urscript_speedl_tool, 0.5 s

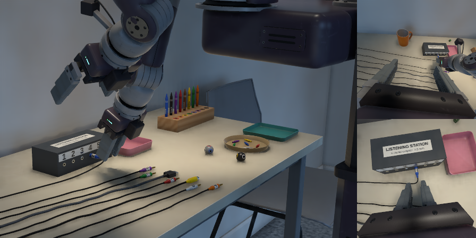R -148 399 1227, -37 87 34, 56 -8 82, 25. L -164 214 1004, -53 64 56, 72 0 69, 94. Camera 447, 1 25 97, 100 -2 0

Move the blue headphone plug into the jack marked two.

speedl(in_tool([0.038, 0.016, 0.066, 0.00, 0.00, 0.01]), a=5) # right
rq_move(187) # right
speedl(in_tool([0.000, 0.000, 0.001, 0.00, 0.00, 0.00]), a=5) # left
rq_move(0) # left
